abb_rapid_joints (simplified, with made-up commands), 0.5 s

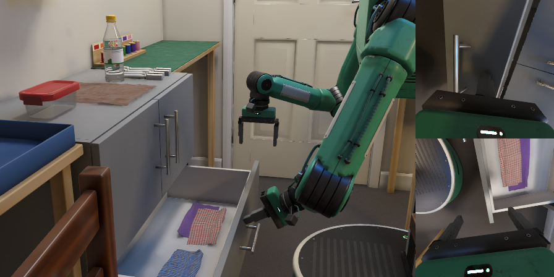R joints 12 27 -31 116 32 -110 131, 439 -200 589, 0 0 -100, 100 0 0, 108. L joints 26 30 -98 98 -39 -76 19, 424 104 445, 86 1 -51, 51 0 86, 0. Torso joints 478. Base. Camera 249 1363 1127, 22 -92 -32, -97 -23 0
T_ROB_R: MoveAbsJ [12.4,27.3,-31.5,116.1,31.6,-109.7,131.1], v10, fine, tool0;
T_ROB_R: g_MoveTo 107.7;
T_ROB_L: MoveAbsJ [25.5,30.2,-97.7,97.7,-38.6,-76.5,19.1], v10, fine, tool0;
T_ROB_L: g_MoveTo 0.0;
Set_torso [477.9];
Set_base [0.0,0.0,0.0];

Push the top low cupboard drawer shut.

T_ROB_L: MoveAbsJ [28.5,29.2,-95.1,93.9,-35.3,-71.6,17.9], v100, fine, tool0;
Set_base [0.0,-0.1,0.0];
